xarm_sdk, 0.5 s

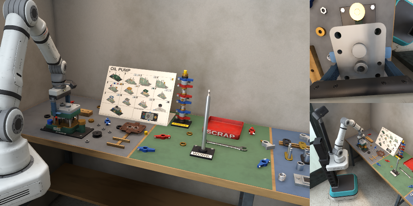R 401 337 910, 0 0 -100, -87 -49 0, 96. Base. Camera -112 -967 1459, 62 70 -35, 76 -65 3
arm.set_servo_cartesian([400.9, 336.9, 909.5, 179.9, 0.1, -60.4])
arm.set_gripper_position(741)
base.move(0.0, 0.0, 0.0)

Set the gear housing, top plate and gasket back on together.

arm.set_servo_cartesian([401.1, 337.4, 888.6, 180.1, -0.2, -60.2])
arm.set_gripper_position(664)
